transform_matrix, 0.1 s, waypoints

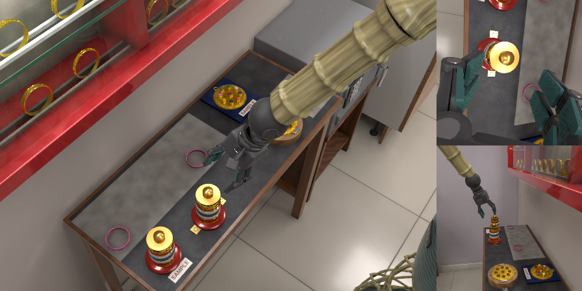R 683 -4 219, 39 10 -92, 82 -48 30, 70. Base. Camera 479 608 1193, 20 -56 -80, -94 -34 0
matrix: 0.412 0.824 0.388 0.683 0.871 -0.481 0.096 -0.004 0.266 0.298 -0.917 0.219; gripper: 0.070
base: 0.000 0.000 0.000

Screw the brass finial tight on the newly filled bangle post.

matrix: 0.254 0.805 0.536 0.647 0.904 -0.395 0.165 -0.018 0.345 0.442 -0.828 0.234
base: 0.000 0.000 0.001
